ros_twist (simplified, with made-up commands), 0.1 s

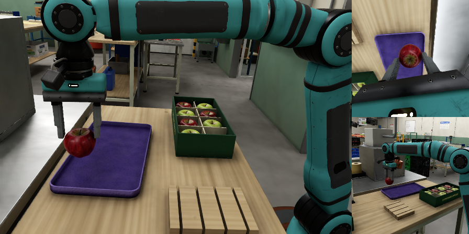R 778 187 985, 0 0 -100, 98 18 0, 59. Camera 591 675 1238, -2 -92 -39, -100 -1 8

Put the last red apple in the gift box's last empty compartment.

twist: {linear: {x: -0.191, y: -0.104, z: 0.039}, angular: {x: 0.00, y: 0.00, z: -0.51}}
gripper: {position: 0.058}
